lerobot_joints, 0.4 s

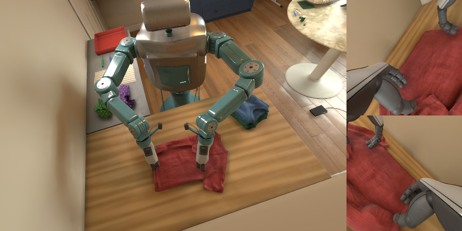R joints 103 16 -89 67 71 -66 37, 678 -67 28, -17 -5 -98, 94 29 -17, 36, tips 15 22 124, 21 72 125, 4 72 125. L joints 114 29 -109 80 75 -58 55, 671 155 29, -14 1 -99, -99 6 14, 47, tips 15 -16 124, 21 -78 125, 4 -78 125. Torso joints 152. Base. Camera 936 133 818, -54 -14 -83, -7 99 -12
{"right_j1.pos": 102.7, "right_j2.pos": 16.4, "right_j3.pos": -89.5, "right_j4.pos": 66.9, "right_j5.pos": 71.0, "right_j6.pos": -66.0, "right_j7.pos": 37.3, "right_grip.pos": 37, "right_thumb_x.pos": 15.1, "right_thumb_y.pos": 21.7, "right_thumb_z.pos": 124.0, "right_index_x.pos": 20.8, "right_index_y.pos": 72.2, "right_index_z.pos": 125.1, "right_middle_x.pos": 4.2, "right_middle_y.pos": 72.5, "right_middle_z.pos": 125.4, "left_j1.pos": 114.2, "left_j2.pos": 28.6, "left_j3.pos": -108.7, "left_j4.pos": 80.0, "left_j5.pos": 75.5, "left_j6.pos": -58.0, "left_j7.pos": 55.2, "left_grip.pos": 49, "left_thumb_x.pos": 15.2, "left_thumb_y.pos": -15.9, "left_thumb_z.pos": 124.2, "left_index_x.pos": 21.2, "left_index_y.pos": -77.7, "left_index_z.pos": 125.1, "left_middle_x.pos": 3.9, "left_middle_y.pos": -77.8, "left_middle_z.pos": 125.2, "t1.pos": 151.8, "forward.pos": 0.0, "left.pos": 0.0, "turn_left.pos": 0.0}

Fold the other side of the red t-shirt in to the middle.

{"right_j1.pos": 103.1, "right_j2.pos": 16.3, "right_j3.pos": -89.1, "right_j4.pos": 66.6, "right_j5.pos": 71.0, "right_j6.pos": -66.1, "right_j7.pos": 37.1, "right_grip.pos": 38, "right_thumb_x.pos": 15.0, "right_thumb_y.pos": 21.9, "right_thumb_z.pos": 124.0, "right_index_x.pos": 21.1, "right_index_y.pos": 71.8, "right_index_z.pos": 124.7, "right_middle_x.pos": 4.2, "right_middle_y.pos": 72.6, "right_middle_z.pos": 125.4, "left_j1.pos": 114.7, "left_j2.pos": 28.8, "left_j3.pos": -108.4, "left_j4.pos": 80.0, "left_j5.pos": 75.1, "left_j6.pos": -58.0, "left_j7.pos": 55.2, "left_grip.pos": 49, "left_thumb_x.pos": 15.3, "left_thumb_y.pos": -15.4, "left_thumb_z.pos": 124.4, "left_index_x.pos": 21.2, "left_index_y.pos": -77.5, "left_index_z.pos": 125.1, "left_middle_x.pos": 4.0, "left_middle_y.pos": -77.7, "left_middle_z.pos": 125.3, "t1.pos": 151.7, "forward.pos": -0.1, "left.pos": -0.1, "turn_left.pos": 0.0}
